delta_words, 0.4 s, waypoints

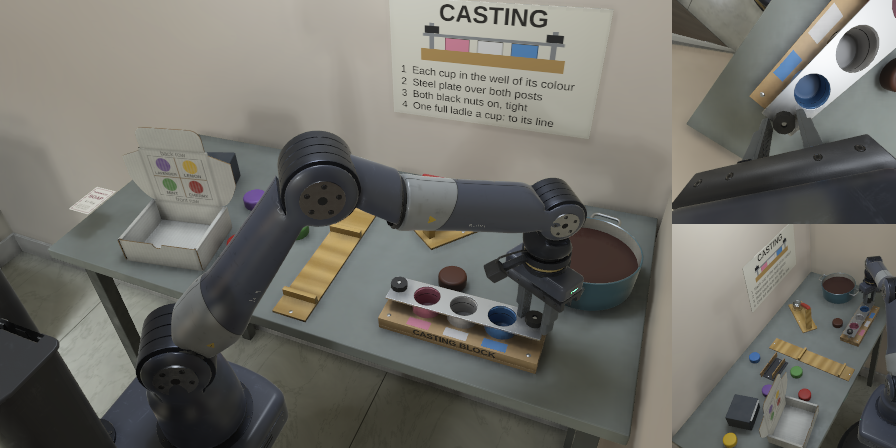R 249 754 657, -1 100 0, -56 0 83, 37. Base. Camera 824, -6 62 78, 99 10 0

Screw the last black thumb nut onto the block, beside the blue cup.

R right 0 ccw 49 B500500500
